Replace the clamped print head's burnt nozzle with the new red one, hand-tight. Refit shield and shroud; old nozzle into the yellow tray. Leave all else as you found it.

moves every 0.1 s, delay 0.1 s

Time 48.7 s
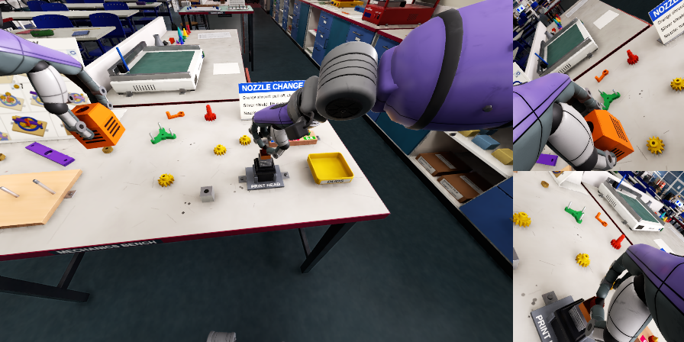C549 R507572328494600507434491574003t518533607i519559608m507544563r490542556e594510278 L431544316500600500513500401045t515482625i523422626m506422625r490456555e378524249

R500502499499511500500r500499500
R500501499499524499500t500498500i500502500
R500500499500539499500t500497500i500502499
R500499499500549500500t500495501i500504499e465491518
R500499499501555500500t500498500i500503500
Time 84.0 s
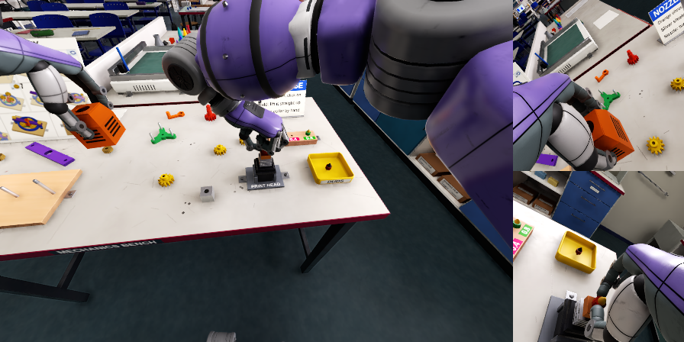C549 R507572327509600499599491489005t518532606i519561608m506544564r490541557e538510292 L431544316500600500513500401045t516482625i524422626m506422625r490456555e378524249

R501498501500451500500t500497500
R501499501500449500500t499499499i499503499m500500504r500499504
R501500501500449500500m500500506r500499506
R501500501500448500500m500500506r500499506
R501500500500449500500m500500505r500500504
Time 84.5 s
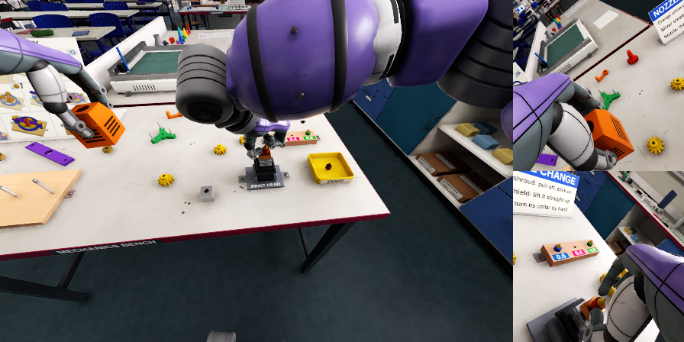C549 R507572328506600506571491569010t518529606i518565608m506543568r490540561e557507292 L431544316500600500513500401045t516482625i524422626m506422625r490456555e378524249

R500500500499449500500m500500504r500500503
R500500501499449501500
R501501501500449501500e551506479
R501502501500454501500t500505500i500495500m500500501
R500502501500463501500
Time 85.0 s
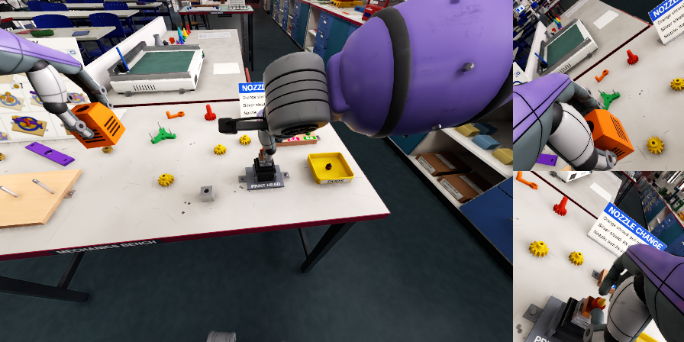C549 R507572328499600509484491598010t517529606i518565607m506543574r490540566e583507284 L431544316500600500513500401045t516482625i524422626m506422625r490456555e378524249

R500502502500476501500i500495500
Rt500502500i500495500
R500500501499498500500t500499499i500499499
Rt501503498i501496498m500500498r500500498
Rt501507496i502493495m500500497r500500497
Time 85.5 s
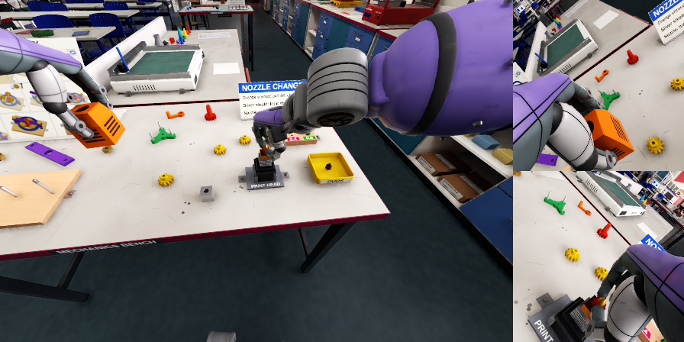C549 R507572328496600508448491585004t518532606i518560608m506543574r490540566e591509280 L431544316500600500513500401045t516482625i524422626m506422625r490456555e378524249

Rm500500497
R500500500500507500500t500509496i501492496m500500497r500500497
R500500500500518500500m500500497r500500497
R500501500500530500500m500500497
R500501500500542500500i502491496m500500497r500500497e465492517
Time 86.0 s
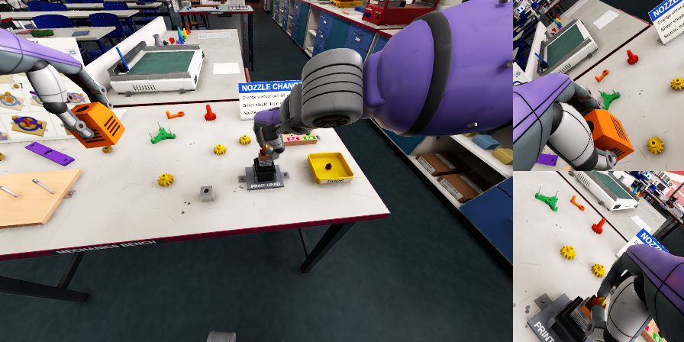C549 R507572328497600508459492591003t518533606i518559607m507543570r490540561e589509281 L431544316500600500513500401045t516482625i524422626m506422625r490456555e378524249

R500501500500549500500
R500501500500551500500m500500497r500501497
R500501499500552499500
R500501499500551499500m500500497
R499501499500551499500m500501498r500501499e449499508
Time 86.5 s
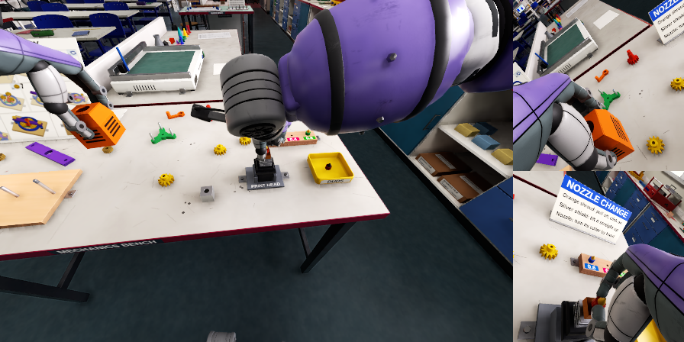C549 R507572328503600508544492589003t517533606i519559608m507543565r490541557e567507290 L431544316500600500513500401045t516482625i524422626m506422625r490456555e378524250

R499501499500553499500
R499501500500551499500e462518506
R499501499500550500500e465514503
R499501499500546500500t501504498i500495498e467501498
R499501500500538500500t499500500i500499500e472496496
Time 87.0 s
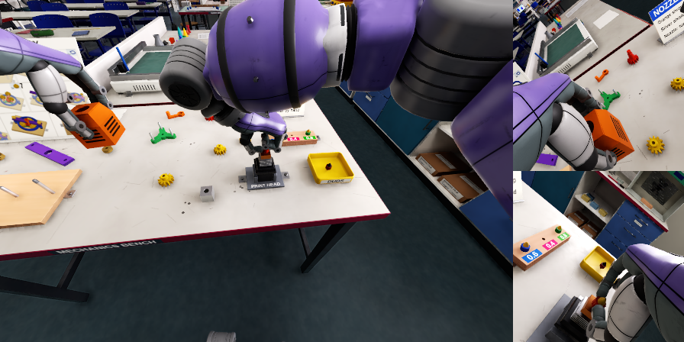C549 R507572327509600501598491516003t517533606i519559608m507544563r490542556e544511293 L431544316500600500513500401045t516482625i524422626m506422625r490456555e378524249

R499500500500518500500t500499500i500501500
R500500499500492500500t500498500i500502500e504500501
R501499499500471500500t500497500i500502500e520501503
R501498500500458501500t500497500i500503500e532504504
R501498501500451501500t500497500
